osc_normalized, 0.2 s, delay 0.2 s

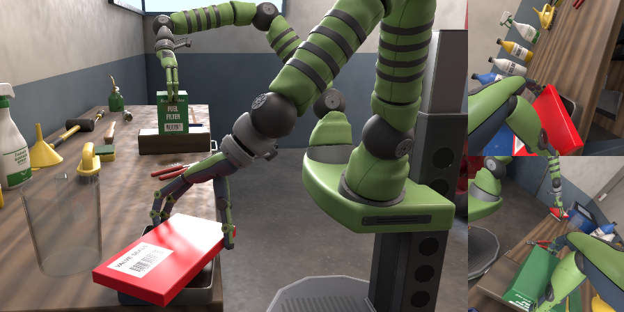R 620 -180 187, 0 0 -100, -12 99 0, 95, tips 14 -12 145, 23 99 144, 6 99 144. L 535 515 42, 23 36 -90, -86 51 -2, 118, tips 15 28 141, 23 -114 142, 6 -114 141. Camera 511 1137 374, -7 -95 -29, -100 8 0

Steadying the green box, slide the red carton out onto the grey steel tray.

[0.000, 0.000, 0.000, 0.000, 0.000, 0.000, -0.67, 0.000, -0.009, -0.001, 0.000, 0.008, -0.001, 0.000, 0.009, 0.000, -0.001, 0.000, -0.003, 0.000, 0.000, 0.000, -1.00, 0.004, 0.010, -0.012, 0.000, -0.007, -0.010, 0.000, -0.006, -0.010]
